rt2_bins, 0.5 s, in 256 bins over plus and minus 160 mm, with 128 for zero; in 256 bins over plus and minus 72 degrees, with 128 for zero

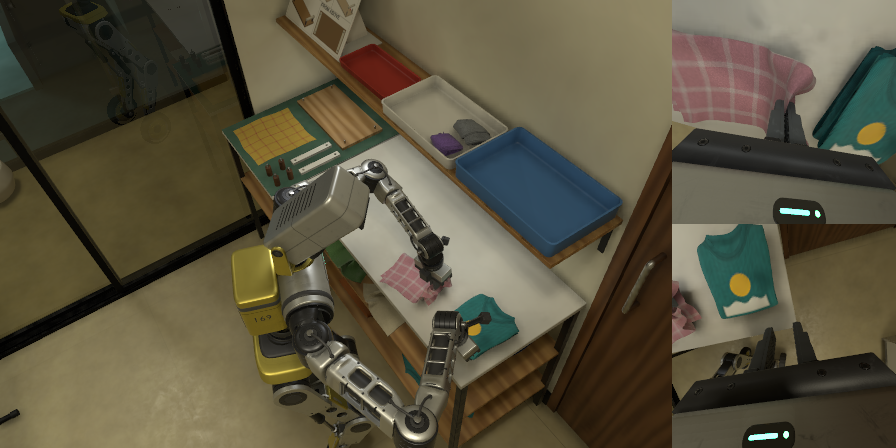R 435 -200 942, 32 12 -94, 35 -94 0, 26. L 443 93 822, 9 1 -100, 53 -85 4, 3. Base. Camera 103 -870 2331, 4 65 -76, 98 -18 -11

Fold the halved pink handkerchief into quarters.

0 128 128 128 128 128 128 196 124 133 137 128 126 128 246 128 128 128
